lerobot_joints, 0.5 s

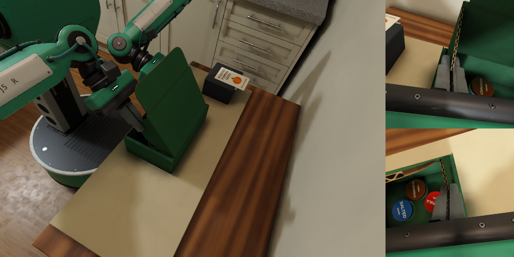R joints 92 53 -81 132 55 -89 83, 556 -206 155, 68 -2 -73, -8 -100 -5, 2. L joints 106 10 -114 123 -153 102 125, 570 -7 131, 96 6 -28, 8 -100 5, 2. Torso joints 452. Base. Camera 759 -458 578, -17 58 -80, 89 43 13
{"right_j1.pos": 91.9, "right_j2.pos": 53.0, "right_j3.pos": -81.4, "right_j4.pos": 132.1, "right_j5.pos": 55.2, "right_j6.pos": -89.2, "right_j7.pos": 83.1, "right_grip.pos": 2, "left_j1.pos": 105.8, "left_j2.pos": 10.4, "left_j3.pos": -114.2, "left_j4.pos": 122.6, "left_j5.pos": -153.4, "left_j6.pos": 101.7, "left_j7.pos": 124.8, "left_grip.pos": 2, "t1.pos": 452.1, "forward.pos": 0.0, "left.pos": 0.0, "turn_left.pos": 0.0}

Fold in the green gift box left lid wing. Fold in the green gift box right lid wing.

{"right_j1.pos": 91.1, "right_j2.pos": 53.3, "right_j3.pos": -82.2, "right_j4.pos": 133.2, "right_j5.pos": 53.0, "right_j6.pos": -89.0, "right_j7.pos": 84.0, "right_grip.pos": 0, "left_j1.pos": 106.2, "left_j2.pos": 9.3, "left_j3.pos": -115.9, "left_j4.pos": 122.8, "left_j5.pos": -154.5, "left_j6.pos": 102.6, "left_j7.pos": 126.7, "left_grip.pos": 0, "t1.pos": 452.4, "forward.pos": 0.0, "left.pos": 0.0, "turn_left.pos": 0.0}
